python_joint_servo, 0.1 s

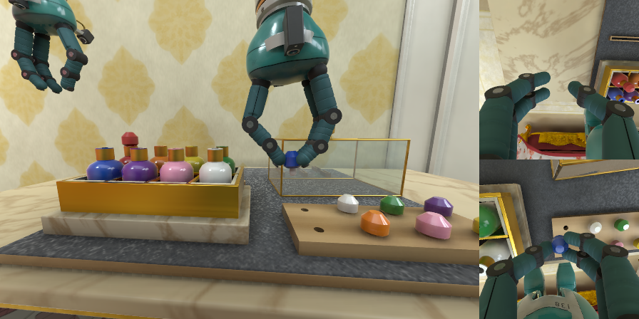R joints 140 50 -87 118 -68 85 4, 383 -39 899, -1 -10 -99, 1 -99 10, 11, tips 0 -16 144, 12 14 146, -12 11 146. L joints 145 98 -90 100 -67 106 -56, 465 372 1021, 1 -1 -100, 0 -100 1, 22, tips 0 20 145, 12 -19 146, -12 -19 147. Torso joints 339. Base. Head 5 8. Camera 182 8 919, 99 9 -14, 9 -100 0
right.servo_j([2.452, 0.875, -1.522, 2.055, -1.183, 1.484, 0.072])
right.gripper.move(0.011)
right.move_thumb(0.000, -0.016, 0.144)
right.move_index(0.012, 0.014, 0.146)
right.move_middle(-0.012, 0.011, 0.146)
left.servo_j([2.527, 1.705, -1.564, 1.737, -1.176, 1.851, -0.975])
left.gripper.move(0.022)
left.move_thumb(0.000, 0.020, 0.145)
left.move_index(0.012, -0.019, 0.146)
left.move_middle(-0.012, -0.019, 0.147)
torso.move(0.339)
base.move(0.000, 0.000, 0.000)
head.move(0.087, 0.140)

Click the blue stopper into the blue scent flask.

right.servo_j([2.510, 0.772, -1.473, 1.931, -1.112, 1.541, 0.077])
right.gripper.move(0.000)
right.move_thumb(0.000, 0.005, 0.134)
right.move_index(0.012, -0.007, 0.137)
right.move_middle(-0.012, -0.007, 0.138)
left.move_thumb(0.000, 0.019, 0.145)
left.move_index(0.012, -0.020, 0.146)
head.move(0.086, 0.139)
